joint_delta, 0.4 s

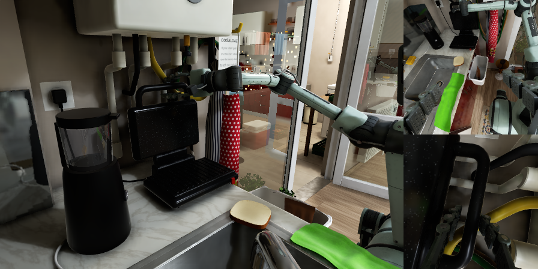R joints -24 118 31 87 -144 81 -3, 592 -691 300, 37 -91 -17, 0 -18 98, 39. L joints 122 39 -44 108 -58 89 28, 322 16 406, 31 -72 -62, -92 -38 -1, 116. Torso joints 294. Camera 1073 37 418, -63 -71 -31, -75 66 1

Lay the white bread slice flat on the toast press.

R491545529561535583538499 L502499500498500501500500 T499
